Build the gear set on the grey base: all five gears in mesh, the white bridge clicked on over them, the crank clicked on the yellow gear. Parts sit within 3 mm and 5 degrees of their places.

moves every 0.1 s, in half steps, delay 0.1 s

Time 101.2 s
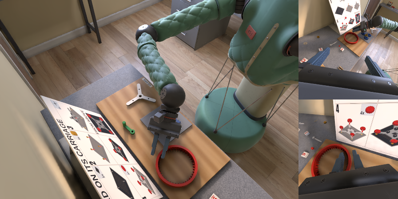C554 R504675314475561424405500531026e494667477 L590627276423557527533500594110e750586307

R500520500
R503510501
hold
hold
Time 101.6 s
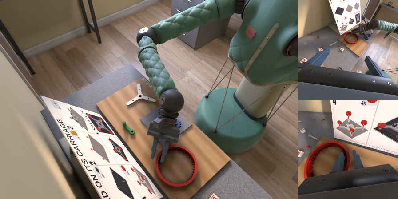C554 R504680313475560424405500531026e495670477 L590627276423557527533500594110e750586307

R501496502500500500474
hold
hold
hold
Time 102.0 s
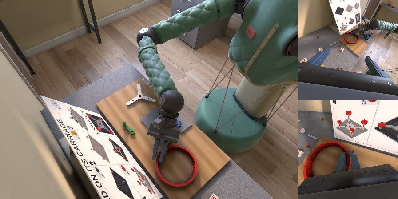C554 R504680313475561424405500531008e495670477 L590627276423557527533500594110e750586307

hold
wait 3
R503474503
R502450506e495470491
R499428523500502500500
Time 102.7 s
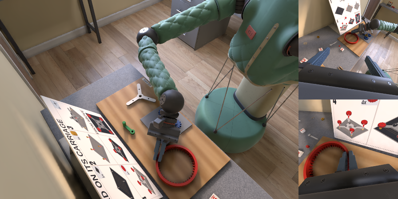C554 R504679313475561424405500531007e495670477 L590627276423557527533500594110e750586307

R494426548500504500500
R491444578500506500500
R486474601500508500500
R486494609500510500500e485508591
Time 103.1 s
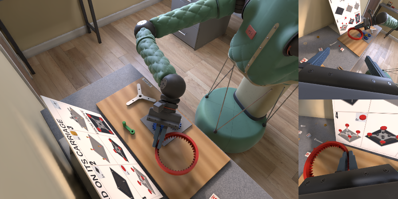C554 R502666323473561425406500534007e491662484 L590627276423557527533500594110e750586307

R486498609500510500500e488508590
R489498604500508500500e494510586
R488502600499508498500e497510585
R490504583
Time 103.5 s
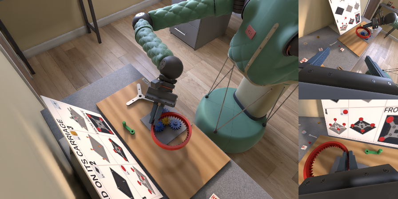C554 R499665345468560427408499540007e489664504 L590627276423557527533500594110e750586307

R494508567500502500500
R496508547
R498506532
R499502517
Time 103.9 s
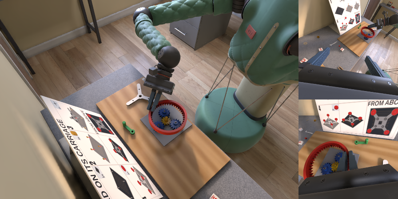C554 R498667359466560427409500542007e489666518 L590627276423557527533500594110e750586307

hold
R501496502
hold
hold
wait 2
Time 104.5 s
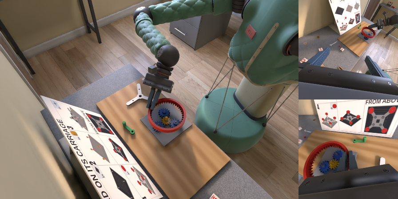C554 R497668361466560428409500542007e489666520 L590627276423557527533500594110e750586307

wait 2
R503512501500502500500
R503526503
R501534504499502498500
R501530502497502499500e504518501
